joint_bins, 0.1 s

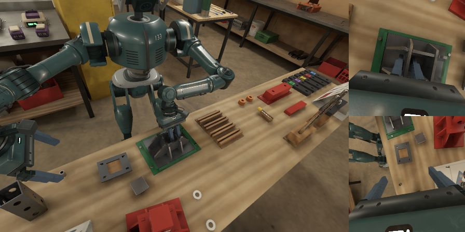R joints 82 51 -53 57 -81 112 -82, 527 -377 210, -5 48 -87, 100 8 -1, 110. L joints 77 18 -89 106 -131 94 96, 474 25 48, 47 8 -88, 16 -99 0, 21. Torso joints 325. Base. Camera 851 -211 651, -60 34 -72, 40 91 10

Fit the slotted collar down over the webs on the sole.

128 128 128 128 128 128 128 255 128 128 128 128 128 128 128 67 128 128 128 128
